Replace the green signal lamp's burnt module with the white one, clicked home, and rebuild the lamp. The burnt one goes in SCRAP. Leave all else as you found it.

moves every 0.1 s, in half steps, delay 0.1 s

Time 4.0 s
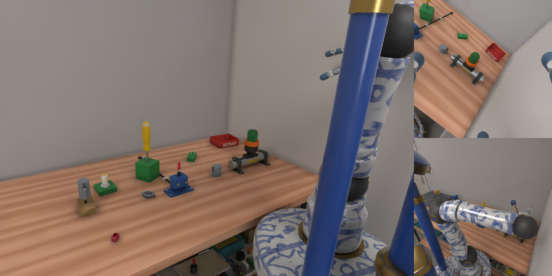C519 R602525482434554552563502577142t500418647i571541647m429541647e586494391

hold
B499503500
B496511500
B492521500
B490528500
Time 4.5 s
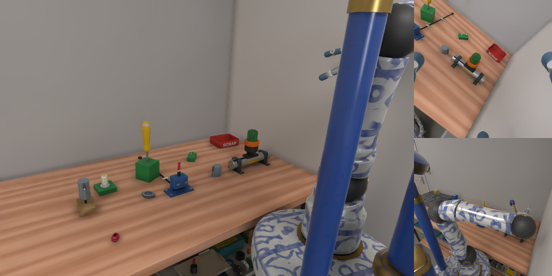C519 R600525481434554552563503577142t500418647i571541647m429541647e585494390

B489532500
B489531500
B491525500
B495515500
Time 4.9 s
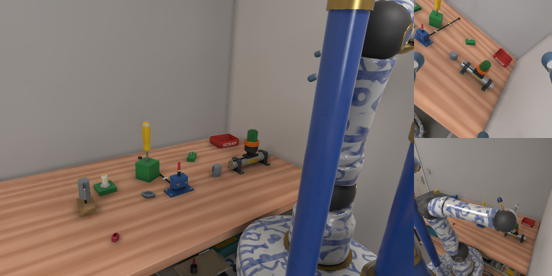C519 R589525471434554552563502577142t500418647i571541647m429541647e575494381

hold
hold
hold
hold
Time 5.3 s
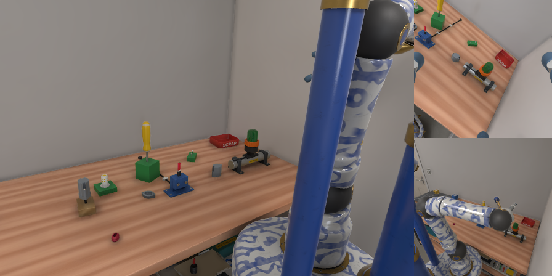C519 R587525470434554552563503577142t500418647i571541647m429541647e572494379

hold
hold
hold
R500494500e500494500
R500480500e500480500
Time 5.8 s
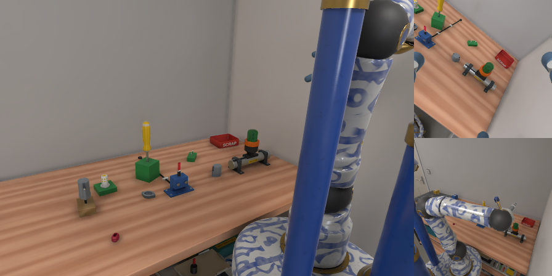C519 R587525470434554552563503577142t500418647i571541647m429541647e572494379

R500466500e500464500
R500454500e500456500
R500444500e500454500
R500446500e500456500
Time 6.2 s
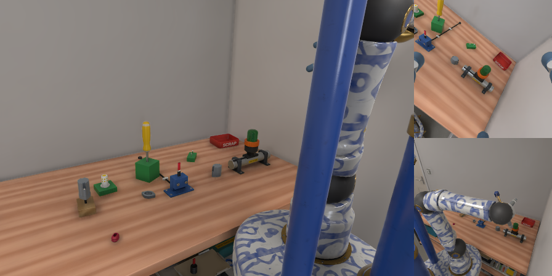C519 R587516470434554552563503577142t500418647i571541647m429541647e572488379

R500452500e500458500
R500458500e500458500
R500458500e500458500
R500460500e500458500
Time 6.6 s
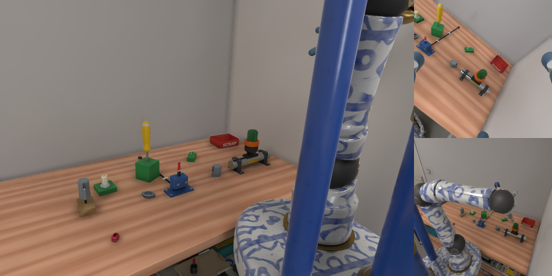C519 R587506470434554552563503577142t500418647i571541647m429541647e572479379

R500462500e500458500
R500468502e500458500
R500482502e500470500
hold
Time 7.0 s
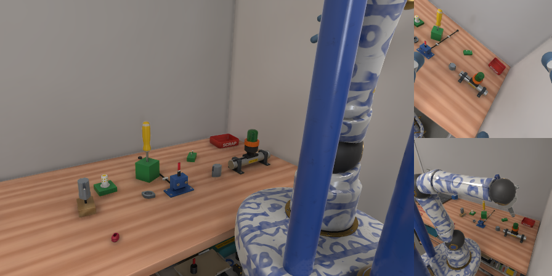C519 R587499470434554552563502577142t500418647i571541647m429541647e572470379

hold
hold
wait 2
R500500500498500500500
R498502502494502500500
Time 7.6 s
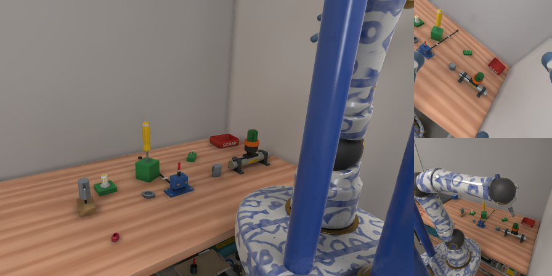C519 R587499470434554552563502577142t500418647i571541647m429541647e572468379

R496506508488506503500
R493508514480508505500e509498510
R489512521470512506500e515498513
R487516525462516504500e515496517
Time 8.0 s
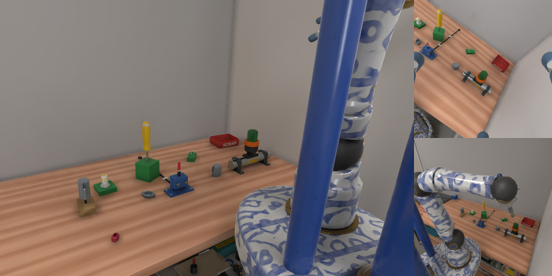C519 R586500471435557549566510575142t500418647i571541647m429541647e572468380

R483518529458522504500e513496521
R480518533456526502500e511496525
R476520537452532501500e512496529
R472520542452536499500e512496531
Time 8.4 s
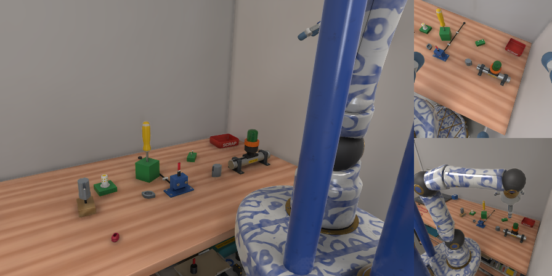C519 R583504477440569539575533557142t500418647i571541647m429541647e575467385

R466520546454542496500e510496536
R462516548458546494500e506496538
R459514550462550494500e502498538
R453510551466552494500e498500538
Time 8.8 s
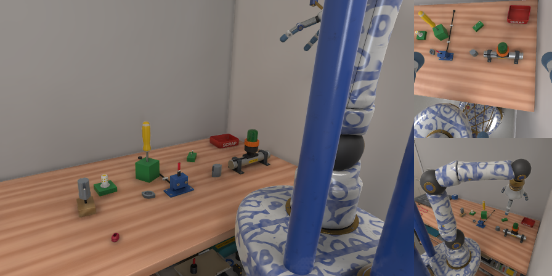C519 R577509486452583529588544519142t500418647i571541647m429541647e577466393

R449508551472556491500e494500538
R443504551480556491500e490500535
R439500549486554493500
R436496545490552495500
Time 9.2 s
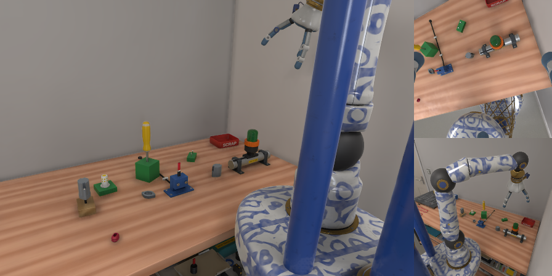C519 R566511497469592525589538474142t500418647i571541647m429541647e576466401

R434496542496550496500
R434494536500546500500
R438492531502542502500
R443492527504536502500
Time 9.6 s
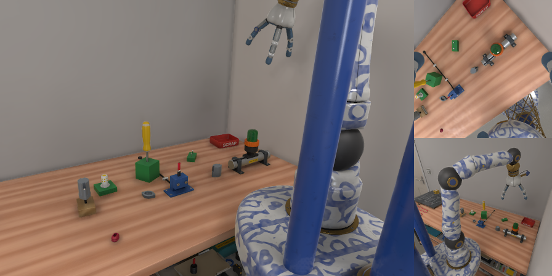C519 R553511506482594529575533442142t500418647i571541647m429541647e572467408

R449492521504530504500
R457492514504524504500
R469494512504518504500
R478496507504512502500
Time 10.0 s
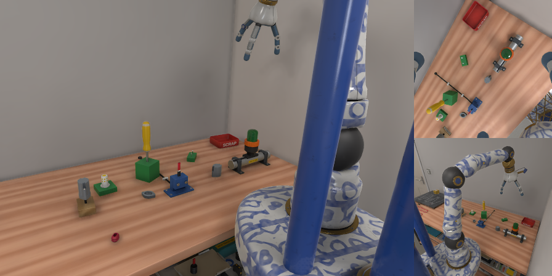C519 R542509511488593535559535427142t500418647i571541647m429541647e569467412

R490498503
hold
R500500500
hold
hold
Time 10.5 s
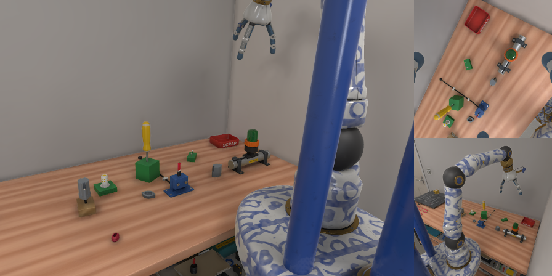C519 R539509513489592537555537425142t500418647i571541647m429541647e569468412

R502512502498500500500t500505500i495497500m505497500
R506530506496500500500t500511500i491495500m509495500
R509550510494500498500t500511500i490494500m510494500
R511564511494502498500t500509500i491495500m509495500
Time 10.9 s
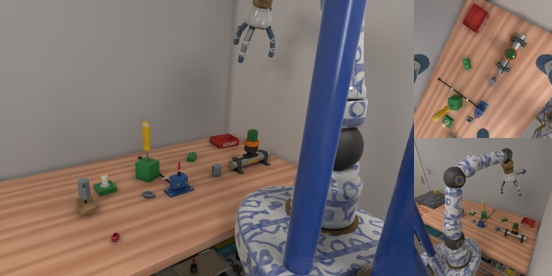C519 R540513513489593536555535424131t500426647i564537647m436537647e568468413

R513578513492502498500t500507500i491495500m509495500
R515590515490502497500t500505500i491495500m509495500
R515596517490502497500t500505500i491495500m509495500
R515596519492500496500t500506500i491495500m509495500
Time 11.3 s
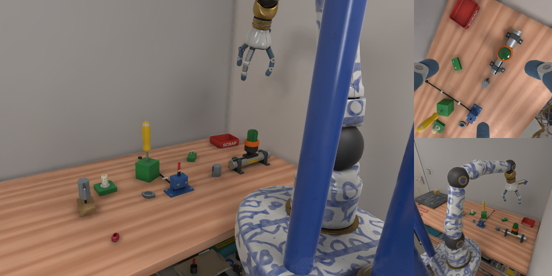C519 R543531516492595529555529421108t500435647i553530647m447530647e567469417

R517594517492500496500t500508500i497498500m503498500
R517596517490502497500t500508500i497498500m503498500
R515596517490502497500i500500499m500500499
R515594517490502497500t500504500i488493499m512493499
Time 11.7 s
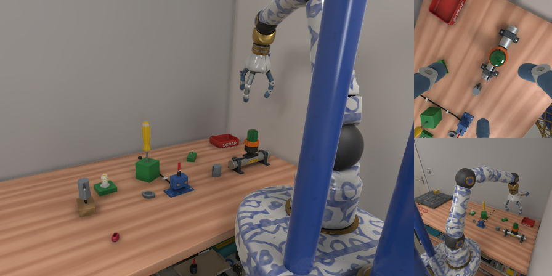C519 R546551519494597522555522419093t500445647i547527647m453527647e565471426

R513582513492502498500t500498500i499499500m501499500
R511568511494500498500t500502499i501500500m499500500
R508550508496500498500i503502500m497502500
R506534506t500503500i501501500m499501500
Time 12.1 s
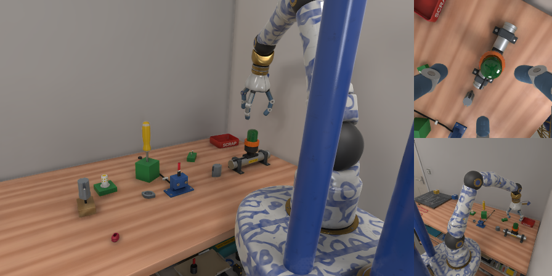C519 R549568522496599516554516418087t500447647i544525647m456525647e562476436

R504518502498500500500
hold
hold
hold
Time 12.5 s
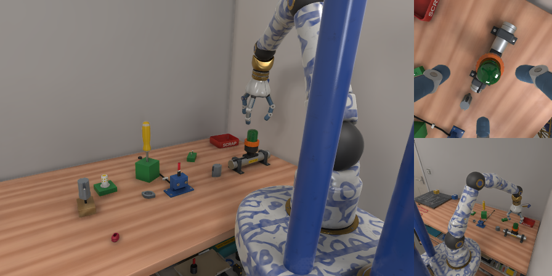C519 R550571522496599515554515417086t500449647i544526647m456526647e562477438

hold
R500510502496502498500t500503500i498499500m502499500
R502522504490502497500t500505500i496498500m504498500
R504540506482500495500t500501500i499499500m501499500
R506550508480500495500t500509498i487493498m513493498
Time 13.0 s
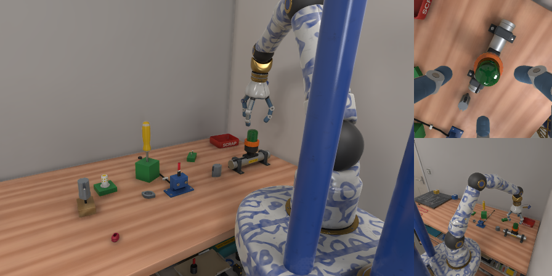C519 R550575523498599510554510416081t500452647i542524647m458524647e561479441

R504556506484500497500t500502500i498499500m502499500
R504556502492500498500t500509499i489494499m511494499
R502556500t500497501i504502501m496502501
R500554500
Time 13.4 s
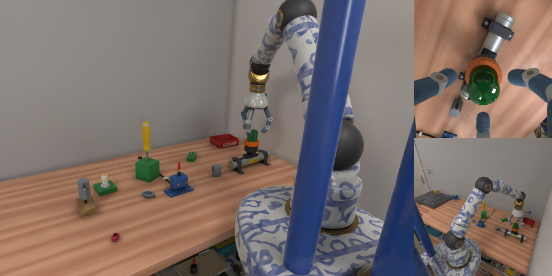C519 R551587523500600500554500416064t500458646i534520646m466520646e559486450

R500546500
R500536500500500500500
R500520500
R500506500
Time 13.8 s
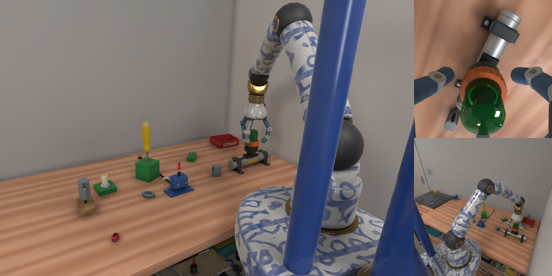C519 R551596523500600500554500416076t500454647i539523647m461523647e558489454

hold
hold
R500500500500498500500t500503500i497498500m503499500
R500502500500496500500t500509500i493496500m507496500
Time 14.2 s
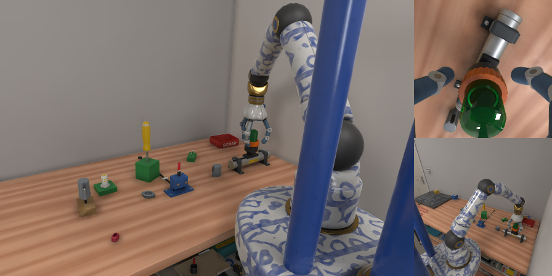C519 R551596523500600500554500416076t500454647i539523647m461523647e557490454

R500502500500496500500t500512500i489494500m511494500
R500502500500494500500t500512500i490494500m510494500
R500500500500494500500t500509498i489494497m511493497
R500500500500494500500t500519493i476486489m524486489
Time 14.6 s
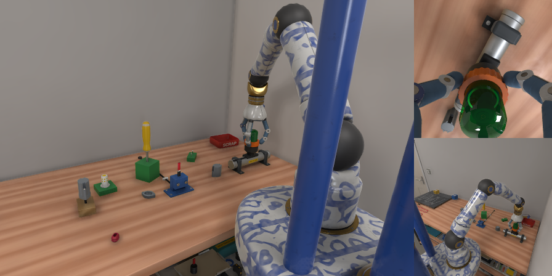C519 R551596523500600500557500418054t500466647i531518647m469518647e558490455

R500500500500494500500t500529487i464479479m537479479
Rt500530486i463478477m538479477
R500498498500496500500t500530486i463478477m539479477
R500498498500492500500
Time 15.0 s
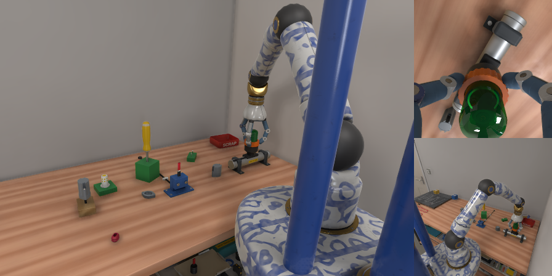C519 R551597523500600500560500420051t500468646i529517646m470516646e558490455

R500498500500478500500
R500498500500462500500m538480477e516498501
R500498500502434500500
R502498498502408498500
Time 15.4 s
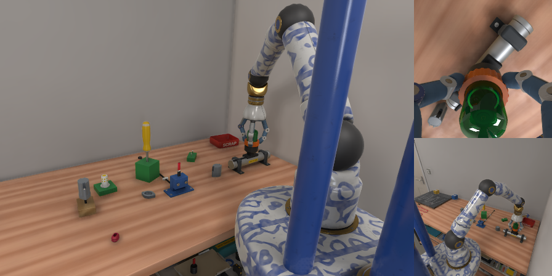C519 R551597523500600500576500435050t500468646i529517646m471517646e559490455

R502498500500398498500
R502498500500396500500
R502498500500392500500
R502498500502392500500e534500506
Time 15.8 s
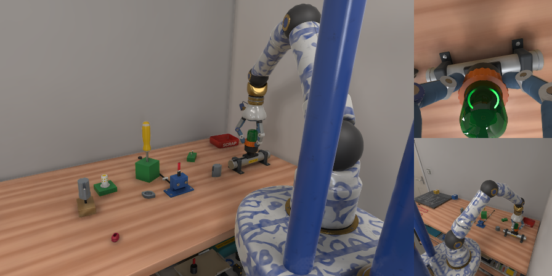C519 R551597523500600500600500505050t500468646i529517646m471517646e564490456

R502498500502394500500
R502496500500394498500
R502496502500394498500
R502498502500396500500
